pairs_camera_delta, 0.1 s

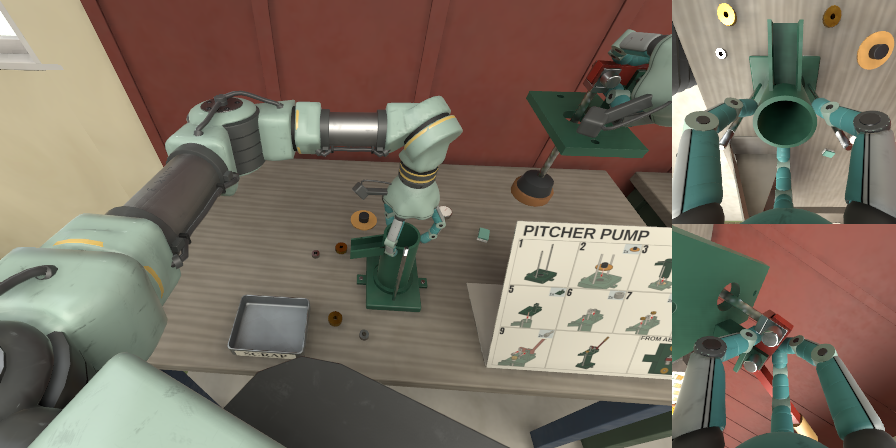R 340 -194 381, 11 -56 82, 2 -82 -57, 13, tips 0 -33 148, 3 -2 143, -7 -2 143. L 131 24 647, 0 67 74, -44 -67 60, 68, tips 0 44 146, 36 -21 146, -35 -21 146. Base. Head 26 48. Camera 672, 0 -66 -75

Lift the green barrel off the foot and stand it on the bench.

R: position x=-2 y=-3 z=-5 rotation rx=+0.2 ry=+0.2 rz=-0.1 grip=+13 thumb thumb_x=+0 thumb_y=+38 thumb_z=-19 index index_x=-30 index_y=-14 index_z=-30 middle middle_x=+31 middle_y=-11 middle_z=-27 | L: position x=-1 y=+11 z=+13 rotation rx=+0.2 ry=+0.2 rz=-0.2 grip=+16 thumb thumb_x=+0 thumb_y=+6 thumb_z=+0 index index_x=+8 index_y=-4 index_z=+1 middle middle_x=-9 middle_y=-4 middle_z=+1 | base forward=+0 left=+0 turn_left=+0.0
